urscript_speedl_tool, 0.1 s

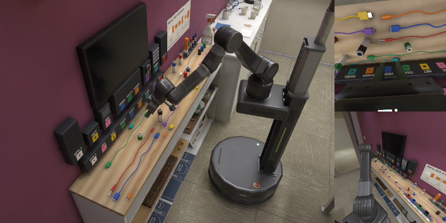R -96 983 1070, -38 91 18, -42 0 -91, 30. Base. Camera 1113, 0 67 74, 100 0 0

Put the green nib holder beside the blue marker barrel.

speedl(in_tool([0.009, 0.181, 0.108, 0.00, 0.00, 0.00]), a=5)
rq_move(186)
set_base([0.000, 0.000, 0.00])
